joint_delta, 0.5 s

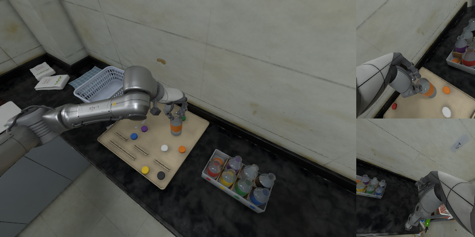R joints 81 56 -44 100 -113 96 -126, 631 -150 1206, 0 0 -100, 100 0 0, 104, tips 9 -10 133, 25 112 135, 7 113 135, -11 113 131. L joints 29 60 -23 110 48 -74 35, 661 400 975, 0 0 -100, -100 6 0, 18, tips 15 -31 134, 26 -64 136, 7 -66 135, -11 -46 60. Torso joints 746. Base. Camera 451 71 1470, 33 50 -80, 81 -58 -3

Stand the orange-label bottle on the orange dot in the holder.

R500501501501501500500500 L624407419446524490424485t502475492i497514494m499511495r500501500 B500500500
